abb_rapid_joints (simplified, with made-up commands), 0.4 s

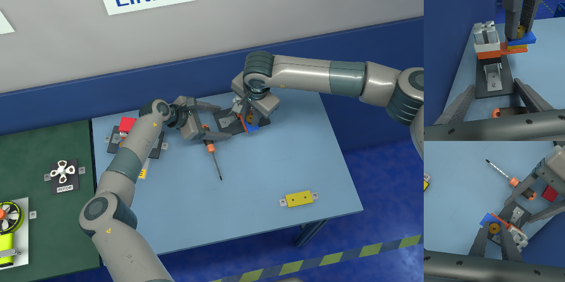R joints 80 10 -90 76 -102 84 -57, 678 10 114, 6 1 -100, 84 54 5, 25. L joints 58 28 -72 59 -68 55 -75, 734 85 19, 8 -74 -66, -99 -11 0, 94. Torso joints 764. Base. Camera 154 213 1123, 43 -7 -90, -22 -98 -3
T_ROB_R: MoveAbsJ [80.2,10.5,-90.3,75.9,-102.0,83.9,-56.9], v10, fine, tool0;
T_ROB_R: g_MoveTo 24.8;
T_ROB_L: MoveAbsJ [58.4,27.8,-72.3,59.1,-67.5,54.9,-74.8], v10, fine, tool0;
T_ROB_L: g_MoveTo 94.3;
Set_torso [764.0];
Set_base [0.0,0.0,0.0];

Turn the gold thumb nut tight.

T_ROB_R: MoveAbsJ [77.8,10.4,-86.3,75.8,-105.0,86.5,2.8], v40, fine, tool0;
T_ROB_R: g_MoveTo 19.8;
T_ROB_L: MoveAbsJ [58.4,27.7,-72.3,59.1,-67.5,55.0,-74.8], v10, fine, tool0;
T_ROB_L: g_MoveTo 88.2;
Set_base [0.0,-0.1,0.0];
